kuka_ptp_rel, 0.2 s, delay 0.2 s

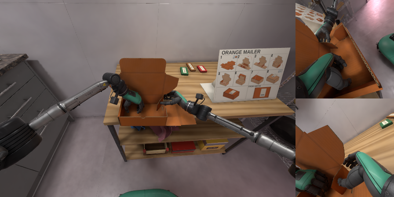R joints 40 50 -59 85 4 18 130, 575 -122 837, 14 97 -22, 99 -13 5, 47, tips 14 15 125, 21 77 125, 4 77 126, -13 77 122, -27 80 109. L joints 64 27 -64 79 -102 72 135, 523 44 801, -1 16 -99, -6 99 16, 40, tips 15 -19 125, 21 -74 125, 3 -74 125, -12 -75 122, -28 -76 109. Torso joints 234. Base. Head -4 38. Camera 142 -6 1286, 70 -5 -72, -7 -100 1

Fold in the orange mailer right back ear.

R: PTP_REL {A1 -0.71, A2 -0.38, A3 0.45, A4 0.95, A5 0.12, A6 -1.02, A7 -0.74}
R: GRIP(34.9)
R: SET_thumb({thumb_x 0.2, thumb_y 1.0, thumb_z 0.0})
R: SET_index({index_x 0.0, index_y -8.9, index_z -0.4})
R: SET_middle({middle_x 0.0, middle_y -9.3, middle_z -0.5})
R: SET_ring({ring_x 0.0, ring_y -9.3, ring_z 0.0})
R: SET_little({little_x -0.1, little_y -8.5, little_z 0.0})
L: PTP_REL {A1 0.00, A2 0.02, A3 0.00, A4 0.05, A5 -0.01, A6 0.00, A7 0.01}
L: GRIP(48.9)
